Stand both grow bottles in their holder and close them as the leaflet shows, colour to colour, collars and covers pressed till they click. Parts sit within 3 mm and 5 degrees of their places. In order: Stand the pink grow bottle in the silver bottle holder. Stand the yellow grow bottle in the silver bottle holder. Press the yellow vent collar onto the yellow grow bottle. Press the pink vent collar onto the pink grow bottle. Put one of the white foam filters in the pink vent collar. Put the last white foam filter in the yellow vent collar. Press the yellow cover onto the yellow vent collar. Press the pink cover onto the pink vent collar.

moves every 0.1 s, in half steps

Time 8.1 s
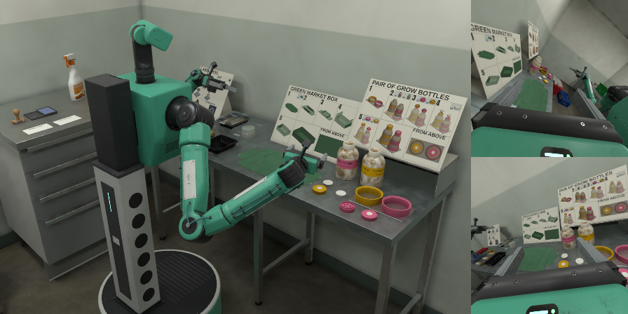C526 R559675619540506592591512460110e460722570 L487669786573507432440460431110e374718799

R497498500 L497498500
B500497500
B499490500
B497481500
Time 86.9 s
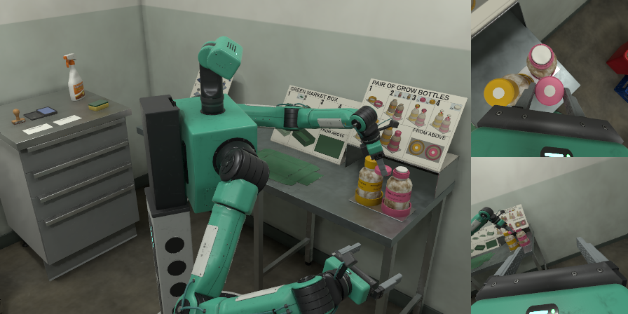C526 R578675466580506560559512420110e467722473 L630693616541591495487500401057e553672690

L550464526
L542484520
L531494513500502497500
L516498507
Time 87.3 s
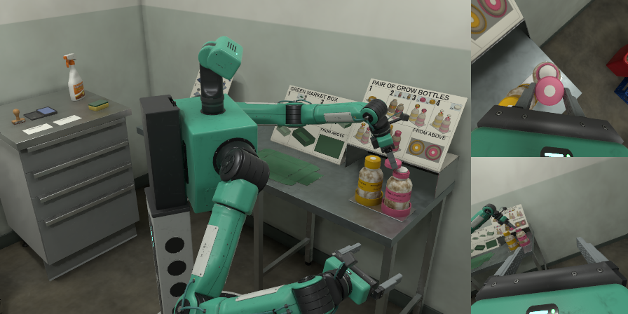C526 R578675466580506560559512420110e467722473 L638691619541591495487500401057e555667688

L504500505
hold
hold
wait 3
L508498501
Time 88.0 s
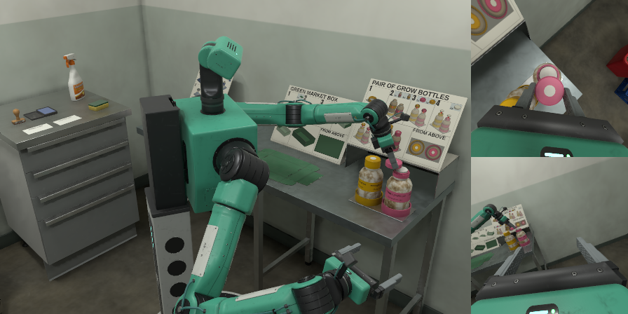C526 R578675466580506560559512420110e467722473 L639691620542591495487500401057e555667688

L520498502
L527498501
L528500503
L523504502
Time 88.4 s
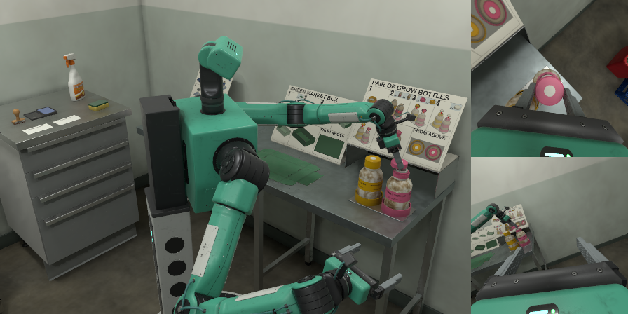C526 R578675466580506560559512420110e467722473 L645691620541591495486500401057e557666685

L515506503
L507508502
L501510502
L498512501
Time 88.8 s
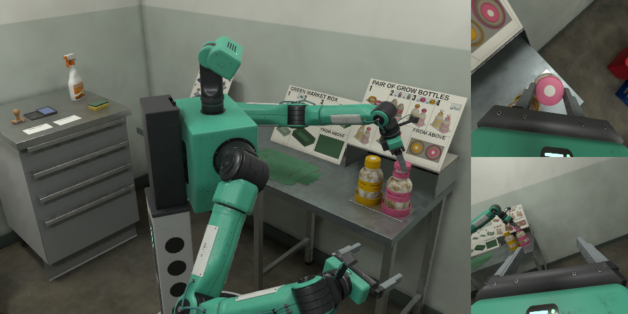C526 R578675466580506560559512420110e467722473 L647693620541591495487500401057e557666683

L496514501
L496516501
L498518501
L498516501
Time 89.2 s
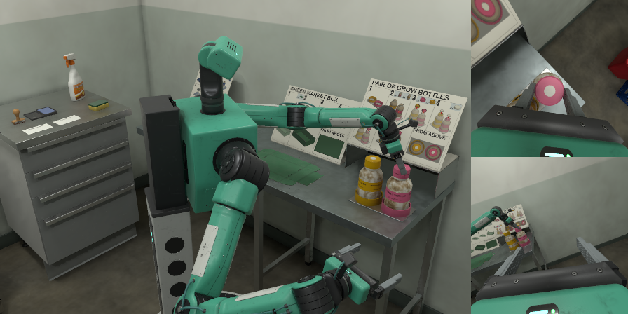C526 R578675466580506560559512420110e467722473 L647697620542591495487500401057e556668683

L496512501
L498512501
hold
L498504501500500503500
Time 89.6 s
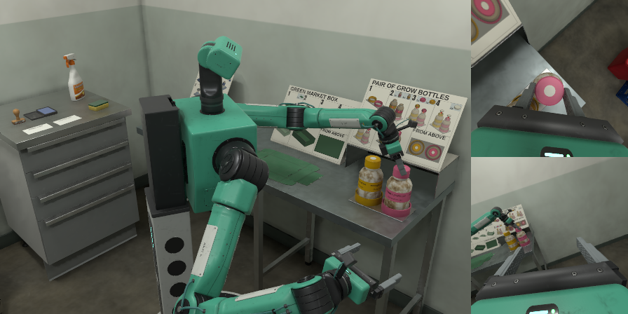C526 R577675466580506560559512420110e467722473 L647697620542590494487500401057e556669684

L498498501500500503514
L498496501501500502512
L497492500500500500500
hold
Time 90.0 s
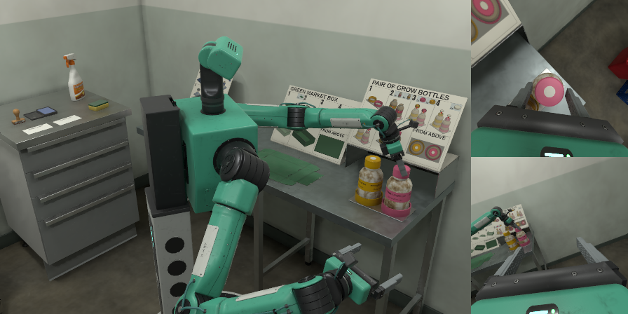C526 R578675466580506560559512420110e467722473 L647697620541591495486500401069e557668683

hold
L497498503
hold
hold
hold
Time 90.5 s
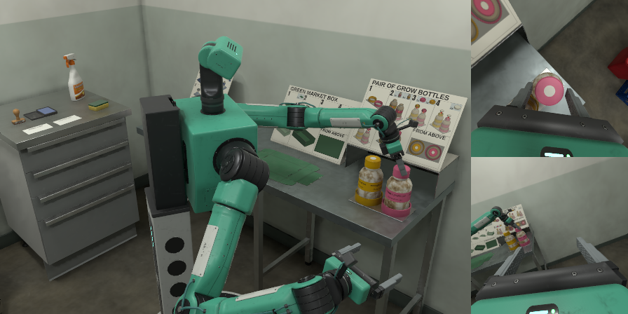C526 R578675466580506560559512420110e467722473 L647697620541591494487500401069e556668683

L487486503e498504501
L474476506500500500510
L452466511
L432462515500500500531
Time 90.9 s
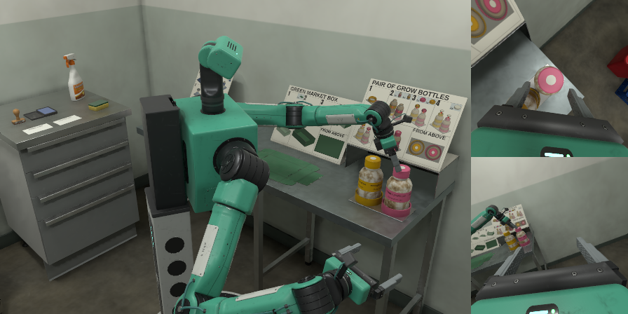C526 R578676466580506560559512420110e467722474 L640692621541591494487500401089e555669687

L420458516
L417458516
L419460515
L425462515
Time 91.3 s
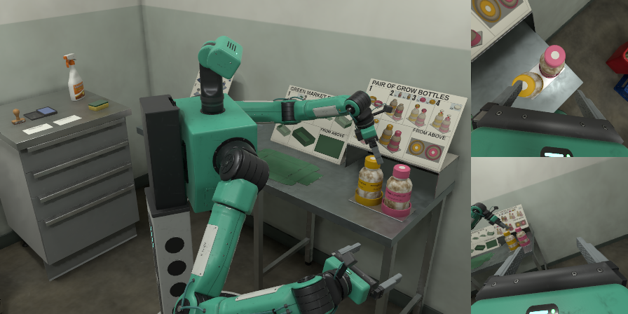C526 R578675466580506560559512420110e467722474 L623683624542591494486500401110e551668698

L439468514
L456478510
L475490505
hold
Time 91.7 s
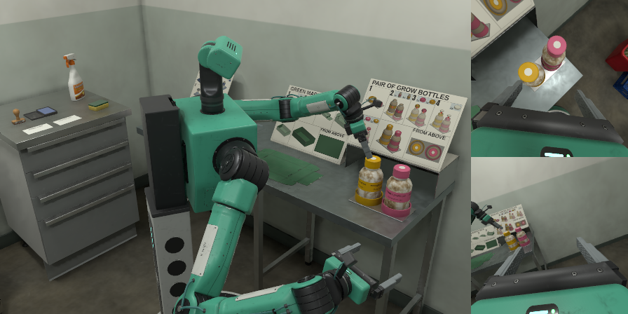C526 R578675466580506560559512420110e467722474 L615680626542591494486500401110e549667702

hold
hold
hold
hold
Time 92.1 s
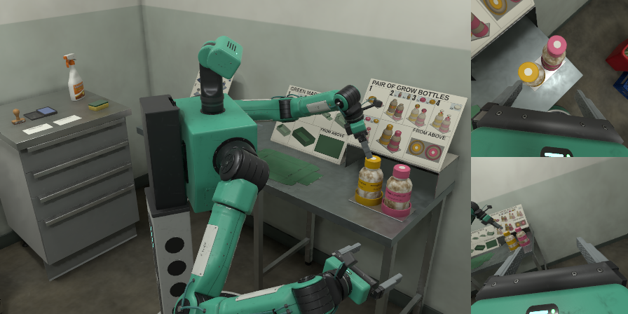C526 R578675466580506560559512420110e467722474 L615680626541591494487500401110e549667702

hold
hold
hold
hold
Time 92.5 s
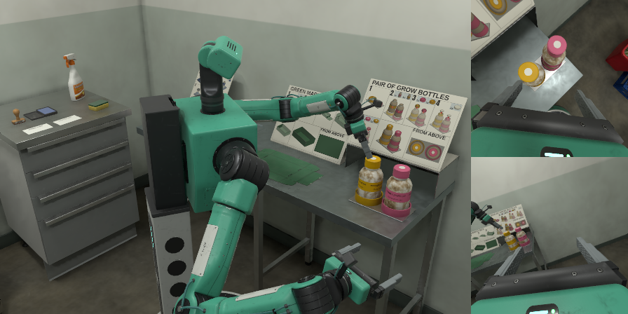C526 R578675466580506560559512420110e467722474 L615680626541591494487500401110e549667702

done
